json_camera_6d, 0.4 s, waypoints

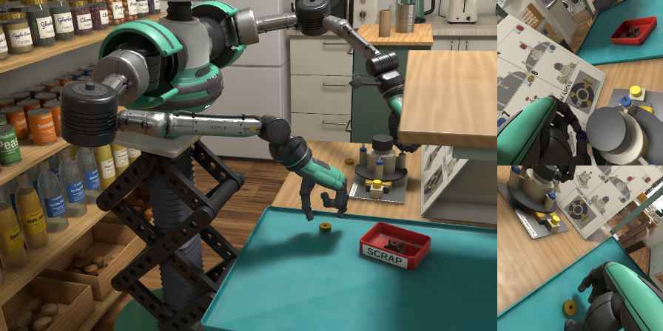R 158 98 1058, 5 92 38, 100 -7 5, 30, tips 15 16 124, 15 77 126, 6 44 74, -10 40 66, -21 39 59. L 380 -35 1256, 5 92 39, -51 -31 80, 4, tips 17 -33 106, 18 -59 108, 7 -45 63, -10 -43 56, -22 -42 50. Base. Camera 558, -5 -92 -39
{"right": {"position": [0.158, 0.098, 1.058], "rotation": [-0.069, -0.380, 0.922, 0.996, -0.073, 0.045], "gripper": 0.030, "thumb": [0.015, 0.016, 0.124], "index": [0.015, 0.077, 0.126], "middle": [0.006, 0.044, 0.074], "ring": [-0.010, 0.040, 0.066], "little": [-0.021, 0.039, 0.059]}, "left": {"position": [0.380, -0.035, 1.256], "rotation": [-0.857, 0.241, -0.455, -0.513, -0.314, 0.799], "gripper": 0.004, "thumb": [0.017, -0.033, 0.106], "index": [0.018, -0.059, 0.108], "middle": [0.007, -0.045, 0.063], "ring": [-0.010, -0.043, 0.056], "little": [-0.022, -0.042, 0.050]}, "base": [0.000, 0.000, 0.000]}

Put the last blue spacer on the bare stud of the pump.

{"right": {"position": [0.158, 0.099, 1.058], "rotation": [-0.069, -0.380, 0.922, 0.996, -0.072, 0.045], "gripper": 0.030, "thumb": [0.015, 0.016, 0.124], "index": [0.015, 0.077, 0.125], "middle": [0.005, 0.044, 0.074], "ring": [-0.010, 0.040, 0.065], "little": [-0.021, 0.039, 0.060]}, "left": {"position": [0.381, -0.024, 1.260], "rotation": [-0.857, 0.242, -0.455, -0.513, -0.315, 0.798], "gripper": 0.000, "thumb": [0.018, -0.038, 0.104], "index": [0.019, -0.053, 0.105], "middle": [0.007, -0.044, 0.063], "ring": [-0.010, -0.043, 0.056], "little": [-0.022, -0.042, 0.050]}, "base": [0.000, 0.000, 0.000]}
